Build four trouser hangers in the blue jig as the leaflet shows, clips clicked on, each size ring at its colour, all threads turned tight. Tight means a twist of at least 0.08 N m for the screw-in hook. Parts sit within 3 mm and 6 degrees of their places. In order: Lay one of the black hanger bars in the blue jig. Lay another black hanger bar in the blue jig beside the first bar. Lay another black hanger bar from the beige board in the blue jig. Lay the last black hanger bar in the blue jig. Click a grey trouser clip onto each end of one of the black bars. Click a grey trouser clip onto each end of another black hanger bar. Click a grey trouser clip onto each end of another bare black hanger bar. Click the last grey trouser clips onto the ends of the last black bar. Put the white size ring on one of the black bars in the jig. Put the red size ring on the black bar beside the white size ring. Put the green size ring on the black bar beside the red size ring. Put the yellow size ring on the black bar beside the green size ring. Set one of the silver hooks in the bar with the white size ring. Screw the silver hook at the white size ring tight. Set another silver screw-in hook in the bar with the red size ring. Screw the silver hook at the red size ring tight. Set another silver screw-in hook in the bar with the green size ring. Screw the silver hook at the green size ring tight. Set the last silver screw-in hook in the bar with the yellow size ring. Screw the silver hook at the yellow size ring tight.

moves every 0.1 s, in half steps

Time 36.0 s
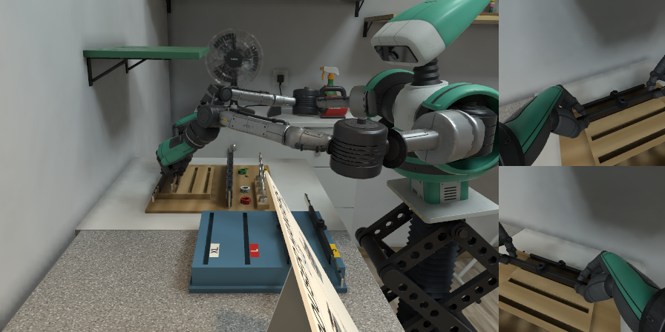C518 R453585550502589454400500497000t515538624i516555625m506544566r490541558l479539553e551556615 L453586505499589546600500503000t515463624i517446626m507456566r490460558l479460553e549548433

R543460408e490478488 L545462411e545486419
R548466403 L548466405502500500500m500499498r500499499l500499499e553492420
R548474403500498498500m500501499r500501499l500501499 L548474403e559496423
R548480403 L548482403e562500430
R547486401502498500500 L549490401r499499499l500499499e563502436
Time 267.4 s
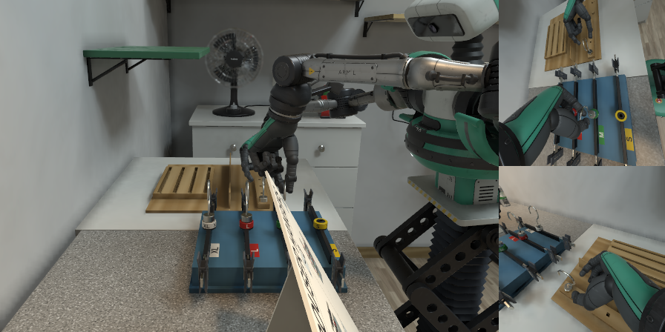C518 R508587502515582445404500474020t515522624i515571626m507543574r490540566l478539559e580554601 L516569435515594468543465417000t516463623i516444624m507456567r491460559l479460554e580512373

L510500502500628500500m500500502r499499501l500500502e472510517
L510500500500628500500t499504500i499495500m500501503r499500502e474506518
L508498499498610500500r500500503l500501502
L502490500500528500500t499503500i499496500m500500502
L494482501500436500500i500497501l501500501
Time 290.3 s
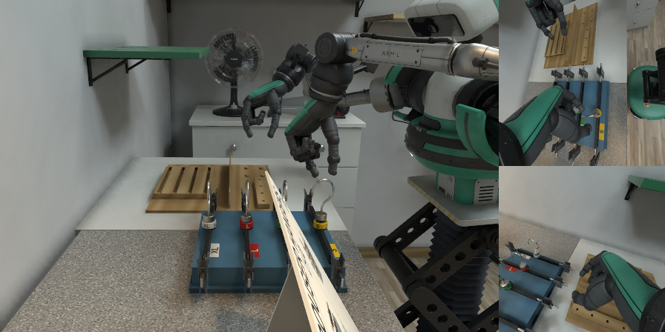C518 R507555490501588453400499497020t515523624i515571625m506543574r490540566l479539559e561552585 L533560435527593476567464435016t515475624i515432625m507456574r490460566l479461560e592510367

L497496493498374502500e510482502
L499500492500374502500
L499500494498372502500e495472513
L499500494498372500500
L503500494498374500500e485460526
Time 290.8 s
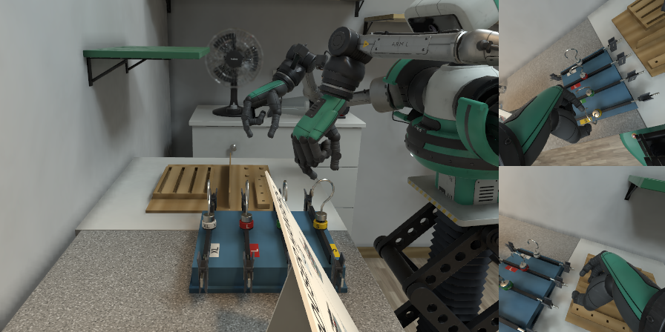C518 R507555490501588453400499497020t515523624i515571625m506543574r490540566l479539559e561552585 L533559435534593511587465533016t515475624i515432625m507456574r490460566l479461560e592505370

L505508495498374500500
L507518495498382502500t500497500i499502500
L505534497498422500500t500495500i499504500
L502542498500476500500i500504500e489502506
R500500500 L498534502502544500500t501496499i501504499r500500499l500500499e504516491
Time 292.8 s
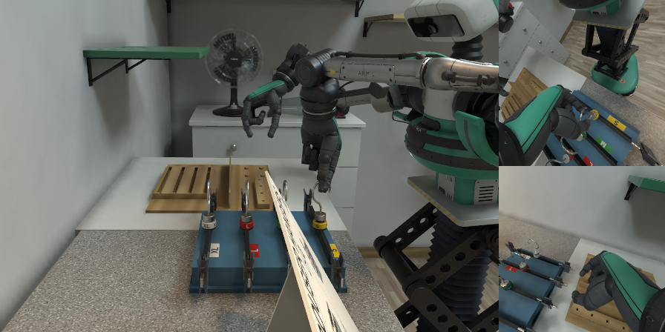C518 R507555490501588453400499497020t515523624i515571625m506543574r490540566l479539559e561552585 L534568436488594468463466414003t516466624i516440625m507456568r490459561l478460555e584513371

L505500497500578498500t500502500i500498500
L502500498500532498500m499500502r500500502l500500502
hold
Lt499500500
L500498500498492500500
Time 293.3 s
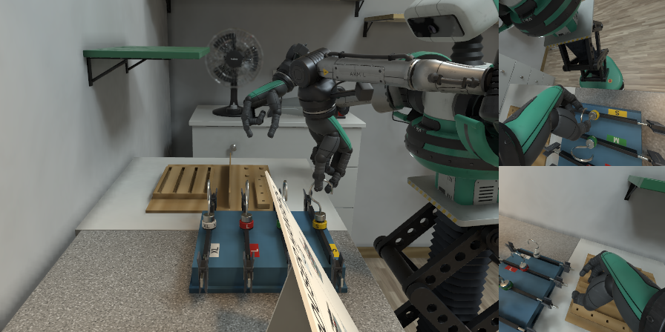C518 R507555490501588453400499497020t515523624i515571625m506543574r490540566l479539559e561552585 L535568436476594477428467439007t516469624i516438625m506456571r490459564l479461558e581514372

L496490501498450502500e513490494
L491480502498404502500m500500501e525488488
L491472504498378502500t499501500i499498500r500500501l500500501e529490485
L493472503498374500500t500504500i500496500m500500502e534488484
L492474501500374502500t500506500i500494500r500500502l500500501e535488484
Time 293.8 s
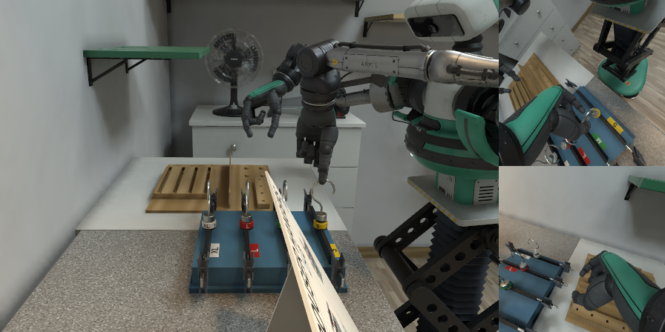C518 R507555490501588453400499497020t515523624i515571625m506543574r490540566l479539559e561552585 L534563436499593464492464407009t515470624i515436625m506456573r490459564l478461558e586511370

L492478499500374502500m500500502l500500501e533492486
L494482499500372502500r500501501e528490491
L494488497498372502500e523486494
L495492495498374502500e516482499
L495496493498374500500e509478504
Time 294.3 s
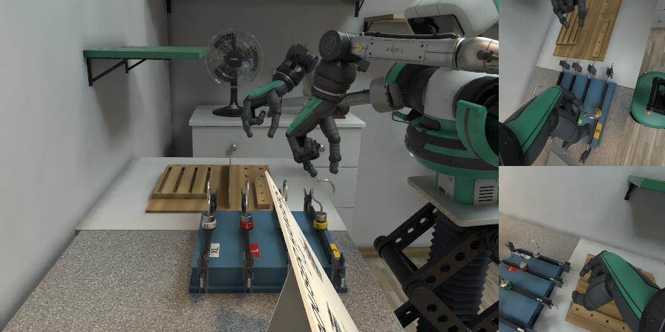C518 R507555490501588453400499497020t515523624i515571625m506543574r490540566l479539559e561552585 L533559435531593481580464453016t515475624i516432625m506456575r490460566l478461559e593508368

L497498493500374502500
L499500492498372502500
L501500492498372502500
L503502492498372500500
L505508493498374500500
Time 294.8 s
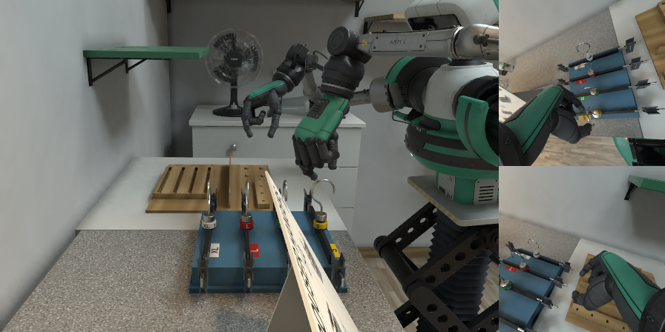C518 R507555490501588453400499497020t515523624i515571625m506543574r490540566l479539559e561552585 L533559435530594518578465552016t515475624i516432625m506456575r490460566l478461559e592502371

L507518495498382500500t500497500
L505534497498422502500t500496500i499503500
L502544498498476500500
L498534502500544500500e502516490
L495516505502596498500i500499500e516524479
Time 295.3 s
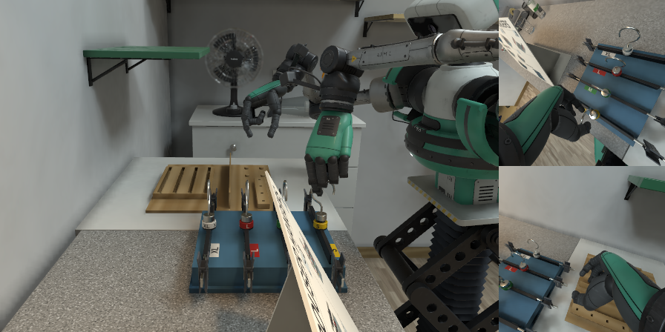C518 R507555491501588453400499497020t515523624i515571625m506543574r490540566l479539559e561552585 L533567434519594528548466581011t515471624i515434625m506456575r490460566l478461559e588502373

L495504505502622498500t500496499i501504499m500500499r500500499l501500499e523530474
L497500508502626498500t500499500i500501500m500501500r499500500l501500500
L499500508502626500500t500499500
L499500508502626500500t500494499i500505499m500500498r500499499l500500499e515526483
L502500509502628500500t501488497i502512497m500500497r500500497l500500497e508520489
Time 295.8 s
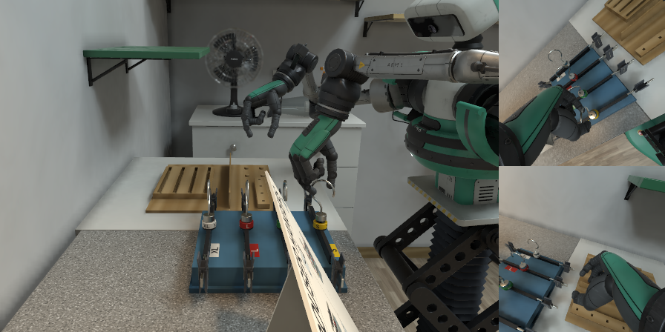C518 R507555491501588453400499497020t515523624i515571625m506543574r490540566l479539559e561552585 L533568435536593496593464495007t516469624i515436625m506457574r490460566l479461559e592510368

L504498509502628498500t500487496i502512496m500500497e501516492
L505498507504626499500m500500497r500500497l501500497e494514497
L505498505504626499500t499497499i500503499m500500497r500500497
L508498503502628498500t500500501i500500501m500500497l501499498
L508500503502628500500t500501501i500499501m500500497r500500497l500500498e473506511
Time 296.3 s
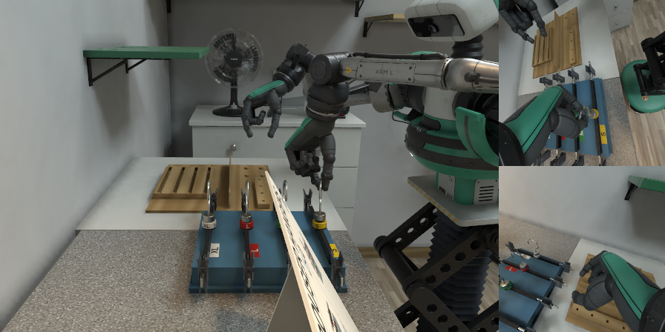C518 R507555490501588453400499497020t515523624i515571625m506543574r490540566l479539559e561552585 L534568435515593467535464413000t516459622i517445622m506457569r490460561l479460555e589513368

L508500501502626500500t499501501i499498501m500500497l500500498e473498515
L508498499502626498500t499501501m500500497r500499498l500499498
L509500498500628498500t499502501i499497502m500499498l500499499
L507498497502612498500i499497502m500499501r500498500l500500501
L502490500500528500500t499501500m500500503r500499502l500501502e493494507
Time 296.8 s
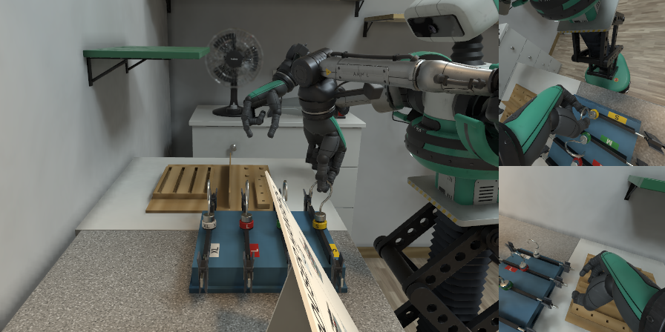C518 R507555490501588453400499497020t515523624i515571625m506543574r490540566l479539559e561552585 L534568436479594473439466428000t517463624i516442625m506456565r490459558l478459553e582514372

L495482503498436500500t499501500i500498500m500500502r500500502e515486495
L493474503498384502500t499503500i500497500m500500502l500500502e531486485
L493472503498374502500t499507500i500494500m500501504r500501504l500500502e534490484
L492472501498374502500t499510501i499492501m500502504r500501505e533488486
L490478498500374502500m500501504l500500502e531490487
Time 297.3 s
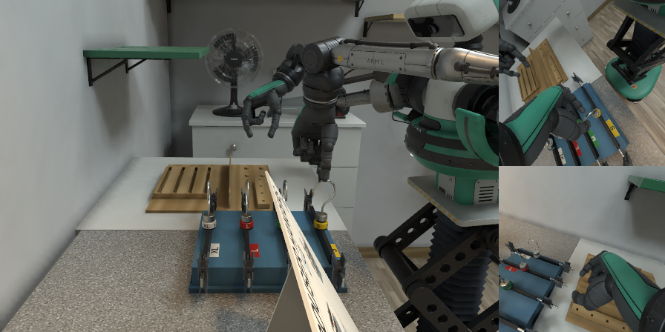C518 R507555491501588453400499497020t515523624i515571625m506543574r490540566l479539559e561552585 L534562436507593465513464408009t515470624i516435625m507457571r490460563l478460556e588511369

L492482497500374502500e528490489
L495488495500372502500t500502500i500499500m500499502r500500501l500500502e523488494
L495494495498372502500e516484499
L497498493498374502500l501501502
L497498493498374502500e502476509
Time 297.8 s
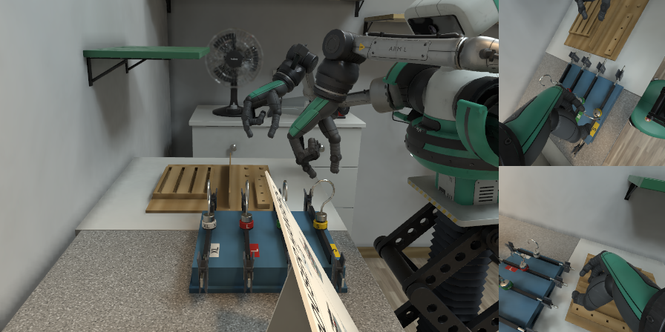C518 R507555490501588453400499497020t515523624i515571625m506543574r490540566l479539559e561552585 L533559435534593488589464472015t515475624i515432626m507457574r490460566l478460559e593508368

L499498494500372502500
L501498492500372502500
L503502492498374500500
L505508493498374500500
L505518495498382500500t500497500i500504500
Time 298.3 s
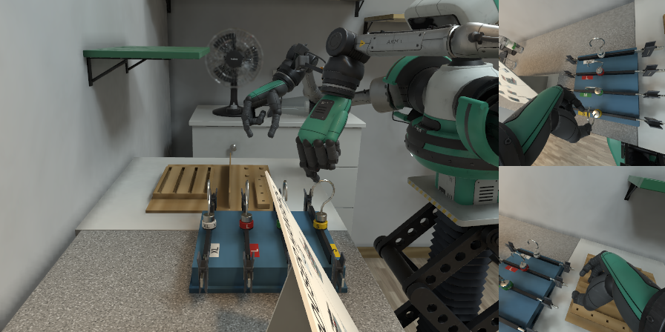C518 R507555490501588453400499497020t515523624i515571625m506543574r490540566l479539559e561552585 L533560434525594524564465568015t515475624i515432626m507457574r490460566l479461559e590502372

L505532497498422502500i500504499
L502542498500468500500t501492498i501508498m500500499r500499499l500500499
L500532500500494500500t500499500i500501500m500500501r500500501l500500501
Lt500496499i500505499m499500500r499500500l500500499
Lt501492498i501508498m500500497r500500497l500500498
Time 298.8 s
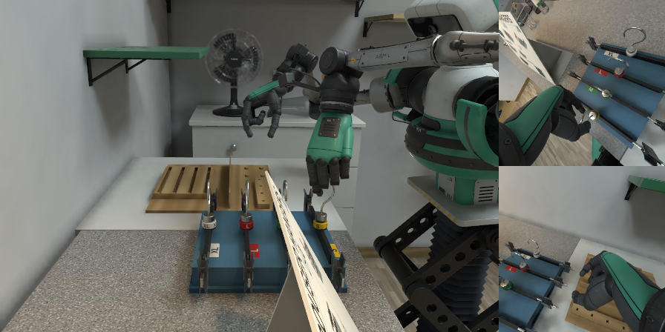C518 R507555490501588453400499497020t515523624i515571625m506543574r490540566l479539559e561552585 L533567434515594530537466587008t515470624i516437625m506457574r490460566l479461559e587502374

L502498500t500501500i500499500m500499500r499500500l501500500
L500498500500508500500t500497500i500502500m500499500r500499500l501500500
L498502502502550498500t499505502i499494502m500500502r500500502l500500502
L497506506502596498500e518522479
L497506508502622498500m500500501
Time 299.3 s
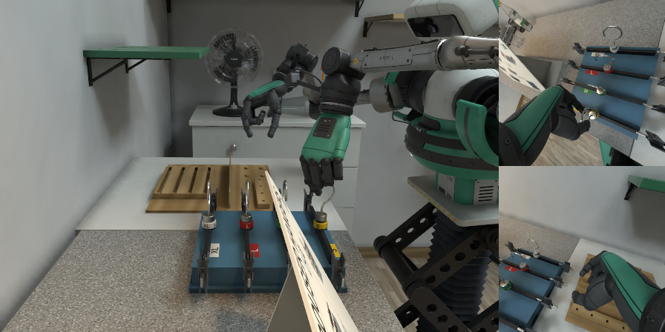C518 R507555491501588453400499497020t515523624i515571625m506543574r490540566l479539559e561552585 L533568435525594524563465569007t515469624i516438625m506457574r490460566l479461560e589504371

L497502508502626500500
L499500508504628501500e522530478
L501500508504628501500e517524483
L502498509502628500500e508520489
L503498507502626500500e499518494
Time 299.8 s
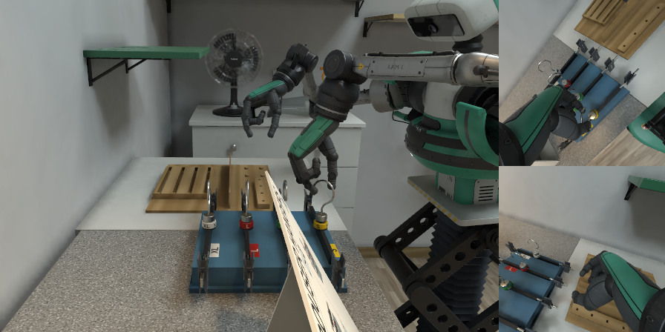C518 R507555491500588453400499497020t515523624i515571625m506543574r490540566l479539559e561552585 L533568435535593489589463473009t516470625i515436626m506456574r490460566l479461560e592511367

L505500507504626501500
L505500505504626499500i499500500
L508500503502628498500t498501500e478506508
L508500501502628500500t498501499e475498514
L510500502502626500500
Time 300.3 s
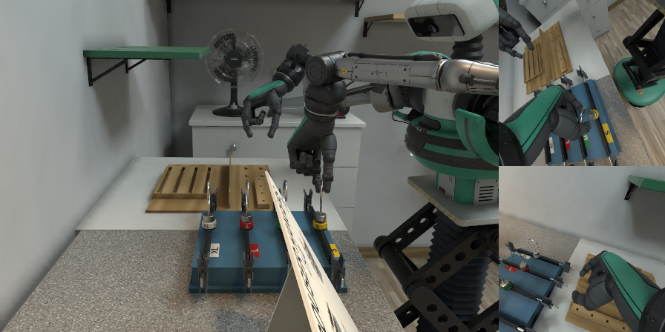C518 R507555490501588453400499497020t515523624i515571625m506543574r490540566l479539559e561552585 L534568436507594465514465407010t515471625i515436626m506456574r490460566l479461560e588513368

L508500499502626498500t499500499
L509498498502628498500
L507498495502612498500e472500517
L500490500500528500500i500500499
L495482503498436500500t500503500i500496499e516490493
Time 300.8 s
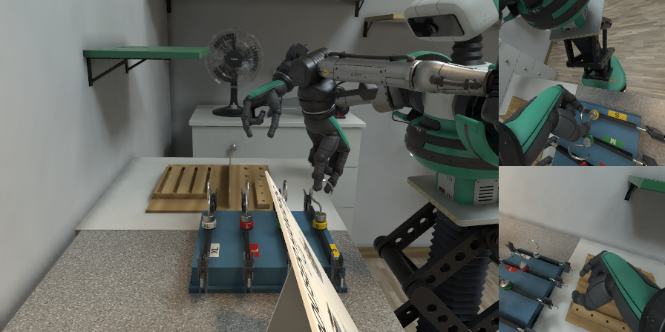C518 R507555490501588453400499497020t515523624i515571625m506543574r490540566l479539559e561552585 L534567436480594473438467429010t515471624i515436625m506456574r490460566l479461560e582514372

L493474503498384500500t500504501i500495500e531486485
L492472501498374502500
L492474501498374502500
L492478501500372502500e533490486
L492482499500372502500e530486489
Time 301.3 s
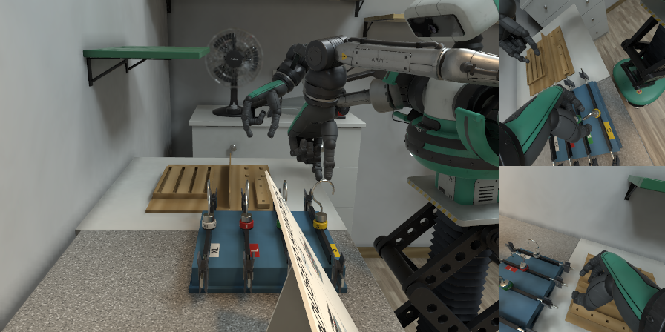C518 R507555490501588453400499497020t515523624i515571625m506543574r490540566l479539559e561552585 L533561436514593467533464412016t514475625i515432625m506456574r490460566l479461560e589511368

L495486495498374500500e523486494
L495494493498374500500e516484499
L495498493498374500500
L497498493498372502500
L501500494498372502500e495474513
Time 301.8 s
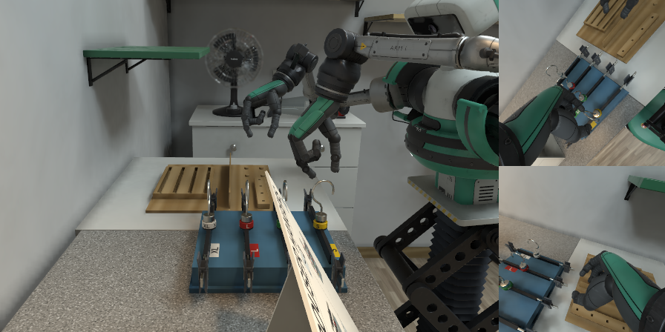C518 R507555490501588453400499497020t515523624i515571625m506543574r490540566l479539559e561552585 L533559435536593497593464492016t514475625i515432625m506456574r490460566l479461560e593507368

L503500492498374502500
L503500492498374500500e485462526
L505508495498372500500e478464529
L505518497498380500500t501495500i500502500e474470530
L505534497498424500500t501496499e475498516
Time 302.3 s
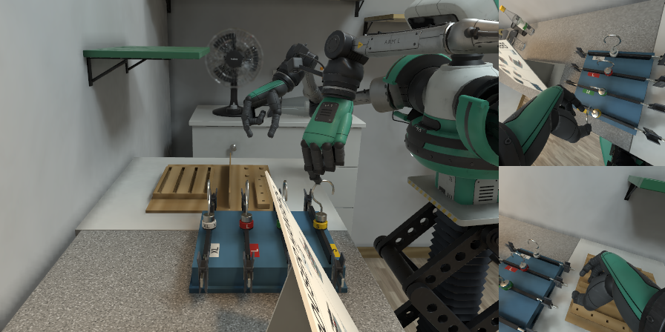C518 R507555491501588453400499497020t515523624i515571625m506543574r490540566l479539559e561552585 L534561435519594529549465580015t515474625i515432625m506456574r490460566l479461560e590500373

L500542498498478500500t501491498i501507498m500500499r500500499l500500499e482520499
L498534500500544500500t500498500i500503500m499500500r500500501l501500500e499532484
L495518503502594498500t500497499i500503499m499500500r500500499l500500499e513534476
L495504507502620498500t500493498i500506498m500500497r500500497l500500498e521530473
L497500508502626500500t501487496i502512496l501500497e523530476
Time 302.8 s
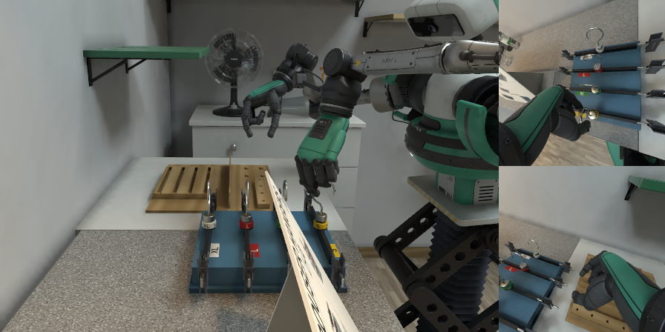C518 R507555490501588453400499497020t515523624i515571625m506543574r490540566l479539559e561552585 L533568435531593519576464554005t516467623i516438624m506456573r490460565l478461559e590506370

L499500508502628500500m501500497r500500497l501499497e520532477
L501500508504628501500t500493498i501506499m500500497r500500497e515530483
L501498508504628501500m500500497l501500498e508524487
L503498507504626501500t500499500i500501500m500500497r500500497l500500498e499518496
L505498507502626500500t499501501i499499501m500500497l500500498
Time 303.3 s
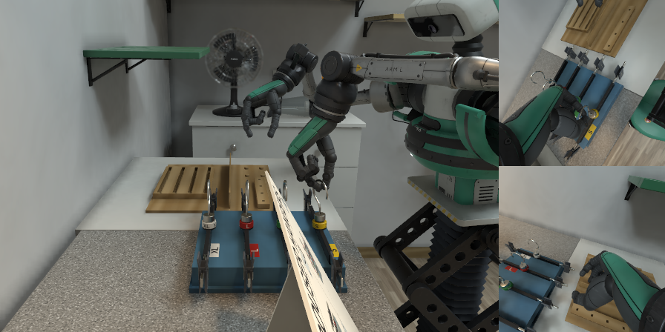C518 R507555490501588453400499497020t515523624i515571625m506543574r490540566l479539559e561552585 L533568435532593482581463454000t517459621i517446622m506456568r490460560l479460555e592512367

L507500507502628500500t499502501i499498501m500500497r500499497l500500498
L507500505502628500500t499503501i499497501l500499498e480506507
L508500501502628498500t499502501i499497501r500498500l500499500e475500512
L508498499502626498500t499502501m500500502e473500513
L508500499502626498500i499498501m500500503r500500503l500500502e468502517
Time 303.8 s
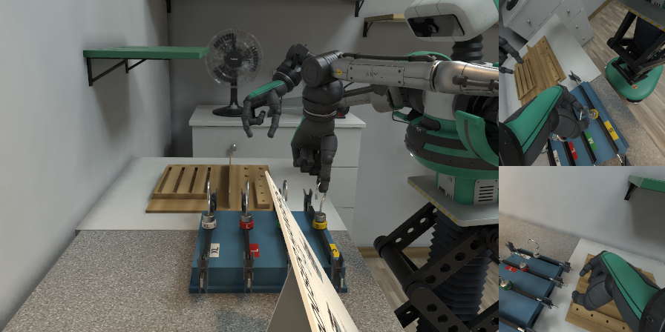C518 R507555490501588453400499497020t515523624i515571625m506543574r490540566l479539559e561552585 L534568436500594465493465407000t516463623i516442624m507456565r490458559l478459553e586514369

L509500498502628500500i500498501m500500504l500501502e468502518
L507500497502620500500t500501501m500500503r500501503l501501503e470500519
L504500499502578498500m500500503
Lt499504500i499497500r500500502
L500498500l500500501
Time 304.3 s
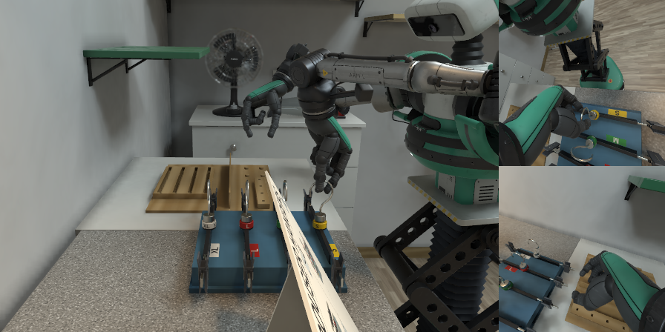C518 R507555490501588453400499497020t515523624i515571625m506543574r490540566l479539559e561552585 L534568436476595478428467439003t516466625i516440625m507456570r490459562l479460556e581514372

Lm500500501
Lr500500501l500500501
hold
L498496502498474502500m500500501
L495488503498428502500
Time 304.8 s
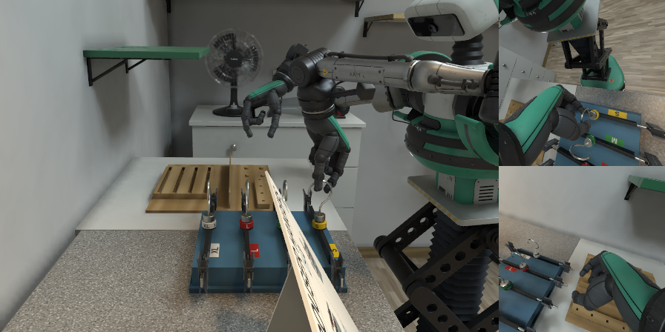C518 R507555491501588453400499497020t515523624i515571625m506543574r490540566l479539559e561552585 L534568436479594474437466430007t515469624i515438625m507456572r491459564l479460558e581514372

L493478503498390502500i500499500e529490485
L493472503500376502500t500503500i500497500m499500501r500501501l500500501e536488482
L492472501500374502500t500505500i500495500m499500502r499500502e535488484
L492476501500372502500t500506500i500495500l500500502e533490486
L492482499498372500500m500500501r500500502e528488489
